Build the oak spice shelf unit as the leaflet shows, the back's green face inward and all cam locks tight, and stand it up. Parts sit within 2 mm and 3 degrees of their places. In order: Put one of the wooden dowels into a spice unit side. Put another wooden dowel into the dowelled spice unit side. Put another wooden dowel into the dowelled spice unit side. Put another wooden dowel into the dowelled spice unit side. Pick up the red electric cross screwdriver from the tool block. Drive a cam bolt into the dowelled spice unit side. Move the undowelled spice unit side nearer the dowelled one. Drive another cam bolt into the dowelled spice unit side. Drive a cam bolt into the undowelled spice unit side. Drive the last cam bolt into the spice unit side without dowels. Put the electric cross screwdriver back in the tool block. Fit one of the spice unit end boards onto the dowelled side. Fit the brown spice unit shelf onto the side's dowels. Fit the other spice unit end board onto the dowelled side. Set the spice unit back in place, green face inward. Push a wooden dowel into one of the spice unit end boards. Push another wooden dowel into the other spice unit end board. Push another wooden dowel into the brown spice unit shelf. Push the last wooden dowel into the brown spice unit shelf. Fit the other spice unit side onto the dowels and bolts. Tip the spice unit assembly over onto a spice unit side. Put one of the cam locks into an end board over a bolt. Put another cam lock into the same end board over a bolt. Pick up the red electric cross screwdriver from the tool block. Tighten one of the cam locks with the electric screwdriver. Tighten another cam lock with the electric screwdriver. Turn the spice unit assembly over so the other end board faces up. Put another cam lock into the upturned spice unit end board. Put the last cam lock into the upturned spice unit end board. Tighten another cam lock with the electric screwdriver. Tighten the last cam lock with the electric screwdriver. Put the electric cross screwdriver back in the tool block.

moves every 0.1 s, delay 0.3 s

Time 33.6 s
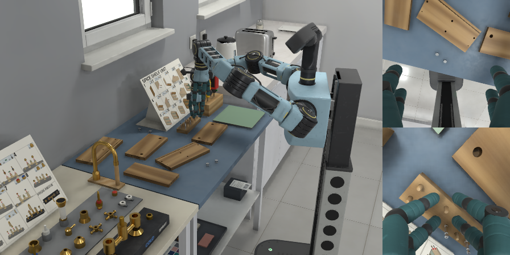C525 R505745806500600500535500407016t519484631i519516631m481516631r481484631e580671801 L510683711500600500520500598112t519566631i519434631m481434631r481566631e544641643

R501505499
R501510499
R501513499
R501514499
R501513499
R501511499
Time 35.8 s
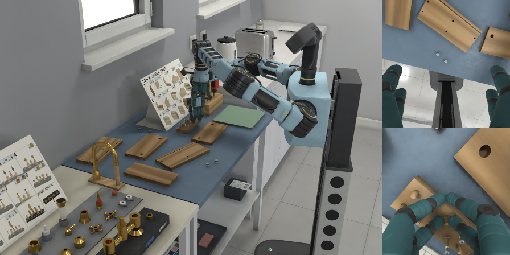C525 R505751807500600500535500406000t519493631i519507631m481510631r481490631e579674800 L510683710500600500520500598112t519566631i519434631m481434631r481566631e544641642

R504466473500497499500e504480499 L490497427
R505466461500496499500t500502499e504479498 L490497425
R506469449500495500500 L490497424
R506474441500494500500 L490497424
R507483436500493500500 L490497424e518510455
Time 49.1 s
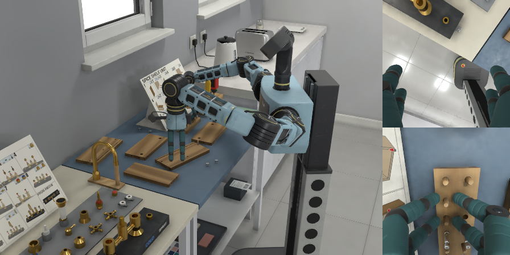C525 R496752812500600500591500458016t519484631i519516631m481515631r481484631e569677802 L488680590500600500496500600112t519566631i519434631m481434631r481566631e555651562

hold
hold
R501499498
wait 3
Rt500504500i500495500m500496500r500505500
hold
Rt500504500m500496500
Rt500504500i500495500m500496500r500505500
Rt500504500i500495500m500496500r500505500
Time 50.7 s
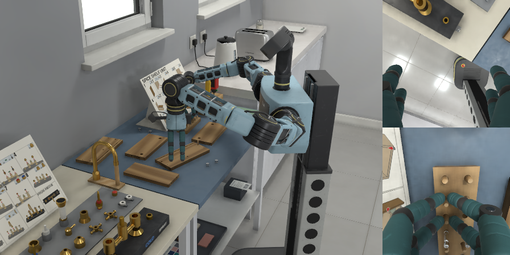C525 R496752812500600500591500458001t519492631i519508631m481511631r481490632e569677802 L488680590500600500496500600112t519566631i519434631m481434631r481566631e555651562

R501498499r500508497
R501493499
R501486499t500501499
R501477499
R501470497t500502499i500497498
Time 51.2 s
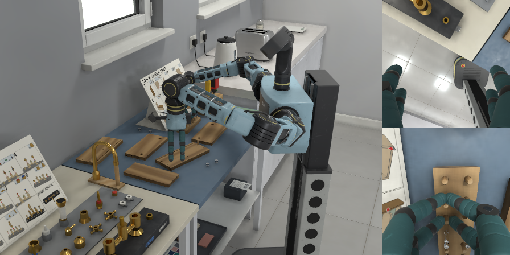C525 R496752812500600500591500458000t519494630i519505630m481510631r481491631e569677802 L488680590500600500496500600112t519566631i519434631m481434631r481566631e555651562

R498466488t500503499i500496498m500492497r500508497
R495465477i500495498m500491497r500509497
R490465462r500509496
R487467449500501500500
R484474439t500504498i500495497
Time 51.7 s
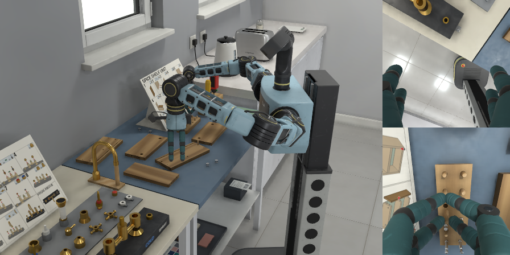C525 R496743811500600500591500458000t519493630i519506630m481510631r481491631e571677803 L488680590500600500496500600112t519566631i519434631m481434631r481566631e555651562

R483482433t500501499i500498499m500494498r500506498
R482490430
R482495428
R482498427499501500500e460485484
R482500426e458482480
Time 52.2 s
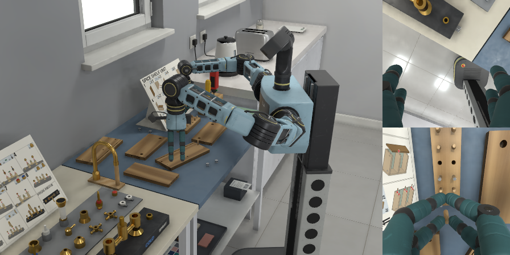C525 R490730790500600501591501458000t519493630i519506630m481511631r481491631e566674802 L488680590500600500496500600112t519566631i519434631m481434631r481566631e555651562

R482500426
R482500427
R482500427499501500500
R482500427
R482503427
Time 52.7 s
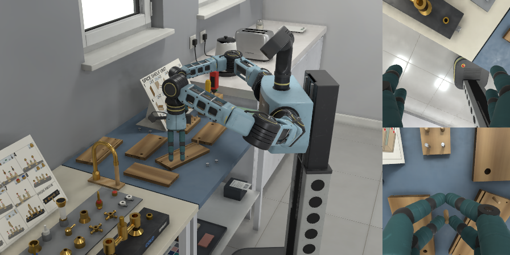C525 R482729760500600501590500457000t519492630i519506630m481511631r481491632e550667795 L488680590500600500496500600112t519566631i519434631m481434631r481566631e555651562

R482507428
R483516431e461502452
R484523436499501501500e465506451
R487528445e472508455
R489528456e478511461
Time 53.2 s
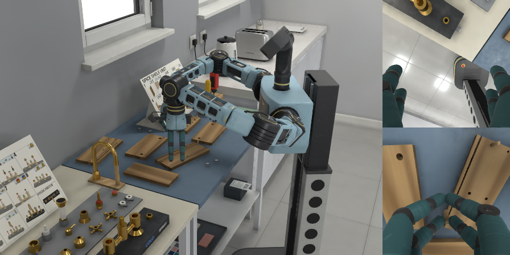C525 R474730729501600501590500456000t519492630i519506630m481511631r481491632e531664779 L488680589500600500496500600112t519566631i519434631m481434631r481566631e555651562

R493524471e486512474
R497521484
R499519494
R500517499
R501512500
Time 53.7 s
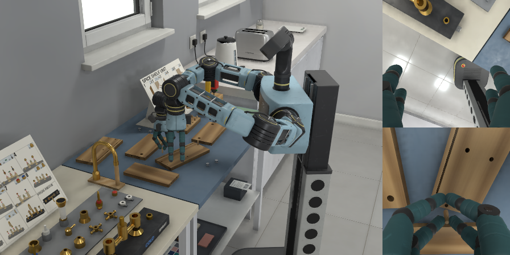C525 R468740707501600501589500455000t519492630i519506630m481511631r481491632e520667761 L488680589500600500496500600112t519566631i519434631m481434631r481566631e555651562

hold
hold
hold
hold
hold
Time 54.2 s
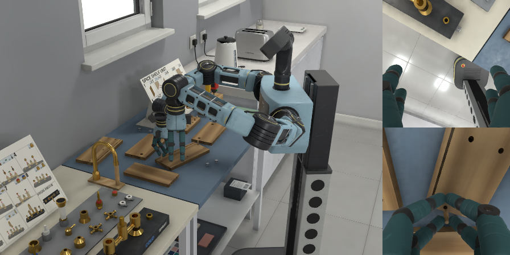C525 R468746705500600500589500455000t519492630i519506630m481511631r481491632e518670759 L488680589500600500496500600112t519566631i519434631m481434631r481566631e555651562

hold
R501500502
hold
R501500502
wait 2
R500502500
R500505500
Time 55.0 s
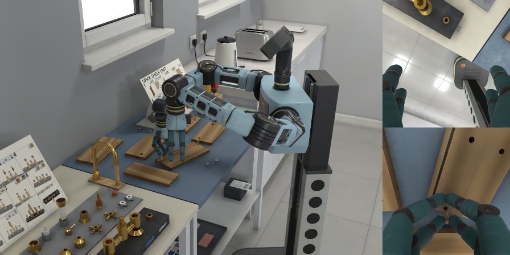C525 R468747706500600500589500455000t519492630i519506630m481511631r481491632e519670759 L488680589500600500496500600112t519566631i519434631m481434631r481566631e555651562

R500507500
R501507500
R501506500
R501505500
hold
hold
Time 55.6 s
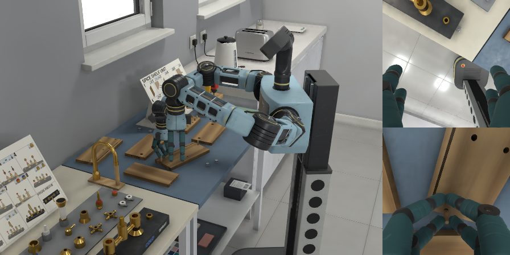C525 R468749705500600500589500455000t519492630i519506630m481511631r481491632e518671759 L488680589500600500496500600112t519566631i519434631m481434631r481566631e555651562

R501501501
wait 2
Rt500501500i500499499m500495498r500505498
Rt500497501i500503501m500499499r500500499
Rt500493501i500508501m500504500r500495500
Rt500492501i500509501m500506500r500494500
Rr500494500
Rr500497500
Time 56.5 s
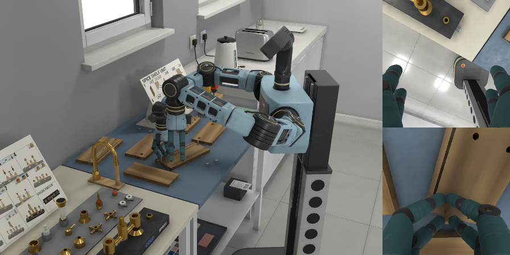C525 R468750705500600500589500455000t519491631i519507630m481511631r481490631e518672759 L488680589500600500496500600112t519566631i519434631m481434631r481566631e555651562

Ri500502500
hold
R501494501
R501486501
R502477505
R505471512500499500500
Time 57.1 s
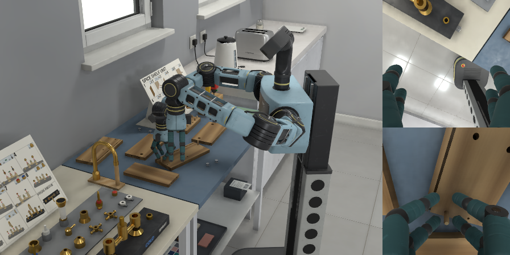C525 R468750705500600500589500455015t519484631i519516631m481516631r481484631e518672758 L488680589500600500496500600112t519566631i519434631m481434631r481566631e555651562

R508468525500497500500
R512466540500495500500
R515469553500494500500
R518475562500493499500
R520483567500493499500
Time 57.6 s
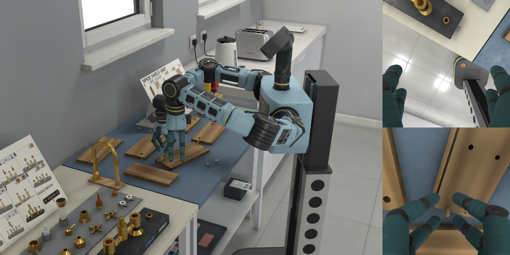C525 R469741709500600500590500456016t519484631i519516631m481516631r481484631e520668763 L488680589500600500496500600112t519566631i519434631m481434631r481566631e555651562

R520491570500493499500
R521497572500493499500e542503540
R521500573501493499500
R522500573501493499500
R522500573501493499500
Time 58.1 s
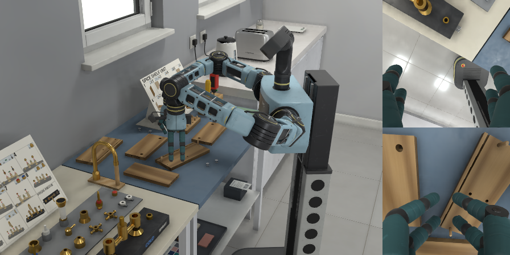C525 R475732734499600499594501465016t519484631i519516631m481516631r481484631e534665783 L488680589500600500496500600112t519566631i519434631m481434631r481566631e555651562

R522500573501493499500
R522500573501493500500
R521500573501493500500
R521500573501493500500
R522501573501493499500
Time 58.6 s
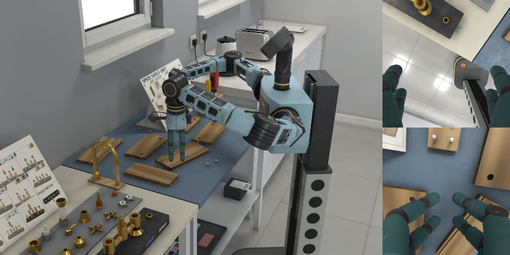C525 R483731764500600499597500475016t519484631i519516631m481516631r481484631e553669797 L488680590500600500496500600112t519566631i519434631m481434631r481566631e555651562

R522501573501493499500
R522506571501493499500
R521513569501493500500
R519523563501493500500
R517530556501494500500
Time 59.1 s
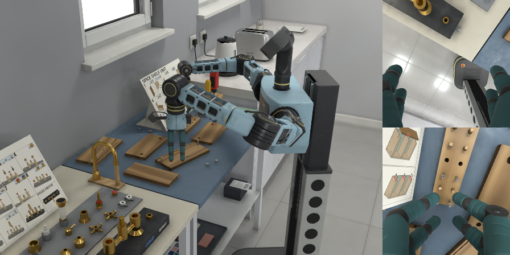C525 R491732795500600499599500485016t519484631i519516631m481516631r481484631e568675802 L488680590500600500496500600112t519566631i519434631m481434631r481566631e555651562

R514530546502495500500
R511524534502496500500
R507516522
R504508511
R502503504501499501500
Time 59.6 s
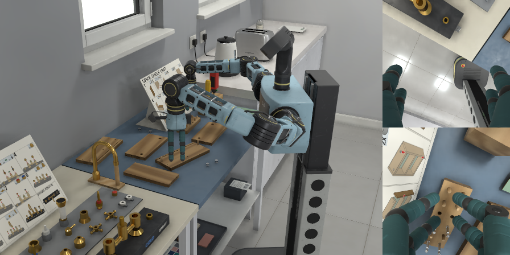C525 R498741821500600499600500494016t519484631i519516631m481516631r481484631e572677803 L488680590500600500496500600112t519566631i519434631m481434631r481566631e555651562

hold
hold
hold
hold
hold
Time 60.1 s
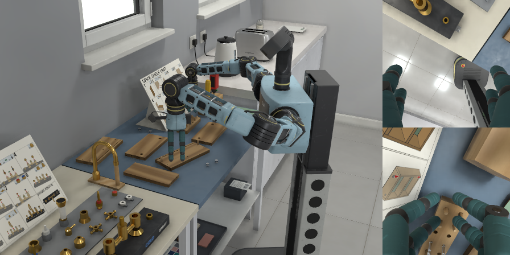C525 R500745827500600500600500497016t519484631i519516631m481516631r481484631e572678803 L488680590500600500496500600112t519566631i519434631m481434631r481566631e555651562

R501499498
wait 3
R501506499
R501513499
R501517499
R501516499
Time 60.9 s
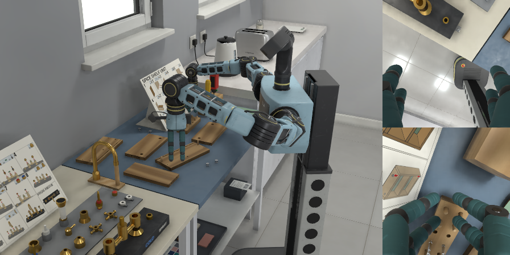C525 R500745826500600500600500497016t519484631i519516631m481516631r481484631e572678803 L488680590500600500496500600112t519566631i519434631m481434631r481566631e555651562

R501510499
R501505500
hold
hold
R501499499
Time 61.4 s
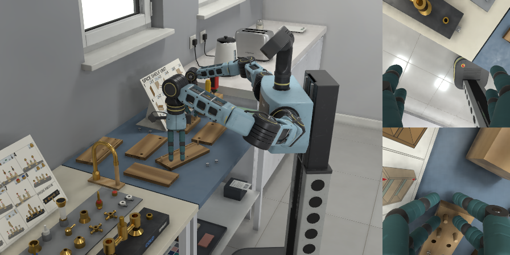C525 R500751826500600500600500497016t519484631i519516631m481516631r481484631e571678803 L488680590500600500496500600112t519566631i519434631m481434631r481566631e555651562

hold
Rt500506500i500495500m500494500r500506500
hold
Rt500506500i500495500r500506500
Rt500506500i500495500m500494500r500506500
Rt500506500i500495500m500494500r500506500
Ri500495500m500499499r500501499
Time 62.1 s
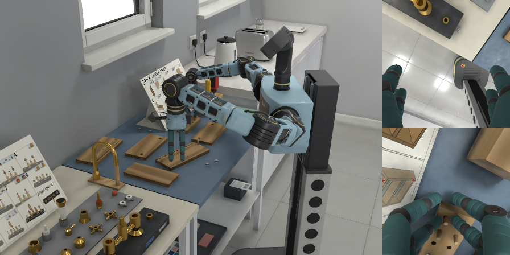C525 R500752826500600500600500497009t519488632i519513631m481513631r481488632e571678803 L488680590500600500496500600112t519566631i519434631m481434631r481566631e555651562

R501496499t500502500m500497499r500504499
R501490499t500504497i500495497m500492496r500509496
R501481499t500504498i500496497m500492497r500509497
R501472499r500508497
R500467492
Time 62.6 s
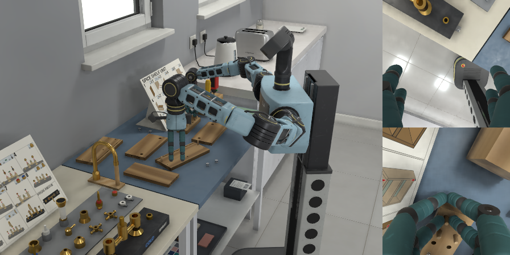C525 R500752826500600500600500497000t519494632i519508632m481511632r481490632e571678803 L488680590500600500496500600112t519566631i519434631m481434631r481566631e555651562

R498465481
R495465465500499500500
R494465451
R492470439500498499500
R491478432499498499500
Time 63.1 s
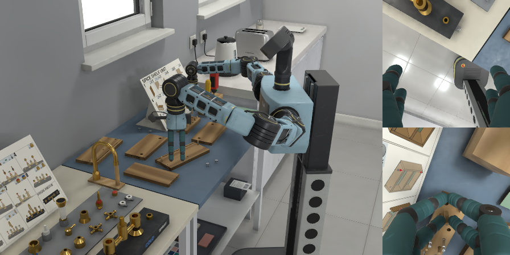C525 R500741824499600500600501497000t519495631i519508631m481510632r481491632e573678803 L488680590500600500496500600112t519566631i519434631m481434631r481566631e555651562

R490487427499498499500
R490494425499498500500t500502499
R491498424499498499500
R491499423499498500500
R490500422499498500500e466489491 Le500500500
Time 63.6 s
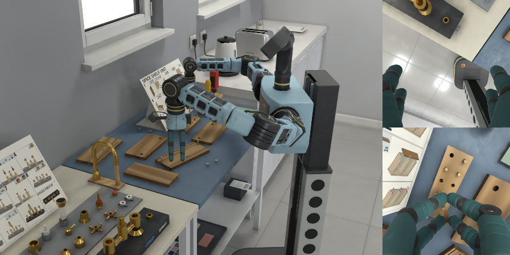C525 R496729800499600501600501499000t519495631i519508631m481510632r481491632e573676803 L488680590500600500496500600112t519566631i519434631m481434631r481566631e555651562

R490500422499498500500t500502499
R490501423499498500500
R491503424498498499500
R491510426498498500500
R491519429499498500500i500497499e454494473
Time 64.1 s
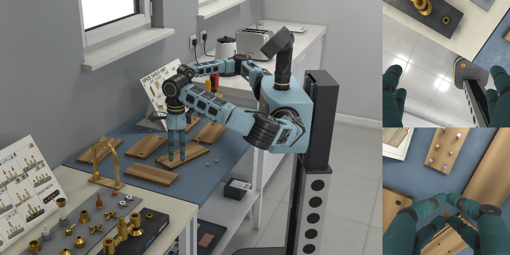C525 R491729768499600501600501502000t519495631i519508630m481510632r481491632e561673800 L488680590500600500496500600112t519566631i519434631m481434631r481566631e555651562

R493526436499498500500e457496471
R494529446499498500500t500501499e462500471
R496527460e472505477
R498524475
R500521487t500502499
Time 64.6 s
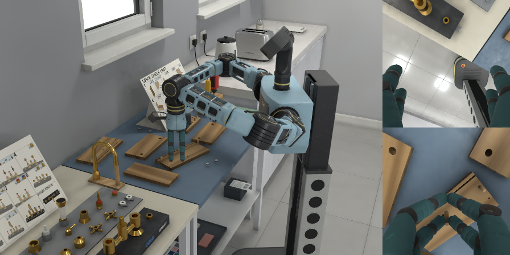C525 R487734738500600501600500505000t519495631i519508631m481510632r481491632e542670790 L488680590500600500496500600112t519566631i519434631m481434631r481566631e555651562

R501519495
R501514499
R501509500
hold
Ri500496498
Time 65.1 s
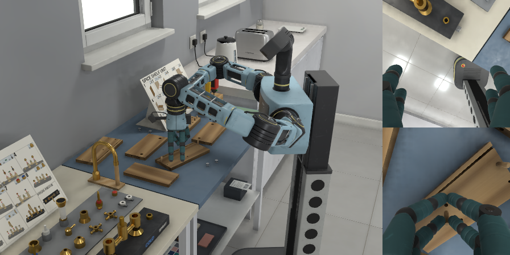C525 R486744726500600501600500506000t519495631i519508631m481510632r481491632e534672783 L488680589500600500496500600112t519566631i519434631m481434631r481566631e555651562

hold
hold
Ri500497499
hold
R501499501
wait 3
R501503501
R501506501
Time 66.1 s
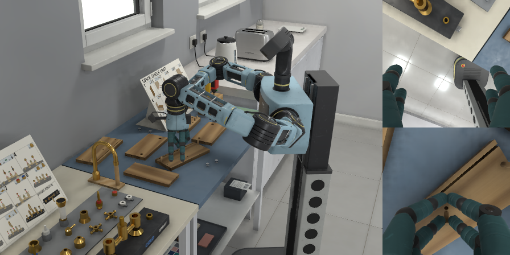C525 R486747726500600500600500506000t519495631i519508630m481510632r481491632e534673783 L488680589500600500496500600112t519566631i519434631m481434631r481566631e555651562

R501507501
R501507501
R501506501
R501506500
hold
hold
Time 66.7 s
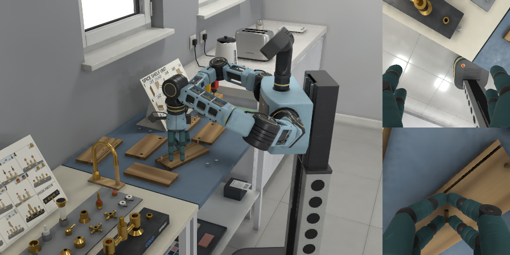C525 R486749727500600500600500506000t519495631i519508630m481510632r481491632e534674783 L488680589500600500496500600112t519566631i519434631m481434631r481566631e555651562

R502501500t500503499i500496499
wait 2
Rt500502499
Rt500499500i500499499m500496498r500504498
Rt500493500i500505500m500502499r500498499
Rt500490500i500508500m500506499r500494499
Rm500506500r500494499
Rr500494499
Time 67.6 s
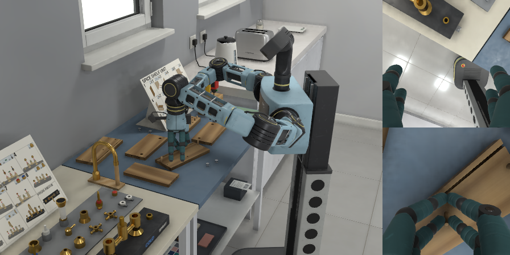C525 R486750727500600500600500506000t519494631i519508631m481510631r481491632e534674783 L488680589500600500496500600112t519566631i519434631m481434631r481566631e555651562

Rr500497500
Rr500499500
R501498500
R501491500
R501483501
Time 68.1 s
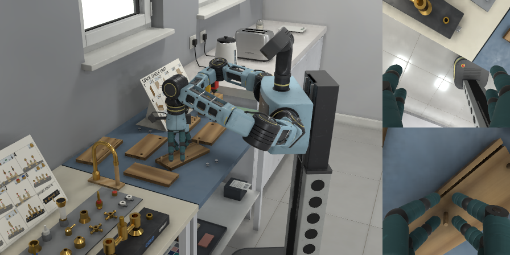C525 R486750727500600500600500506015t519484631i519515631m481516631r481483631e534674783 L488680589500600500496500600112t519566631i519434631m481434631r481566631e555651562

R501475507
R503471515
R504468529500501500500
R506468543
R508471555500502500500
